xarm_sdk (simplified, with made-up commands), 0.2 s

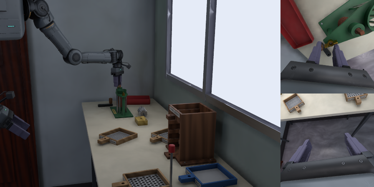R 502 -148 990, 39 63 -67, 85 -52 0, 94. L 120 799 974, 0 1 -100, 16 -99 -1, 34. Base. Camera 1559 -747 1408, -61 76 -23, 78 62 0
right.set_servo_cartesian([502.3, -147.8, 990.1, 179.7, -47.6, 58.9])
right.set_gripper_position(850)
left.set_servo_cartesian([119.6, 798.9, 973.8, -179.7, 0.0, 9.2])
left.set_gripper_position(306)
base.move(0.0, 0.0, 0.0)

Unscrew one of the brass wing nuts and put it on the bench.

right.set_servo_cartesian([503.0, -147.7, 990.3, 179.6, -47.7, 58.9])
left.set_servo_cartesian([141.1, 803.2, 973.8, -179.8, -0.1, 9.1])
left.set_gripper_position(307)
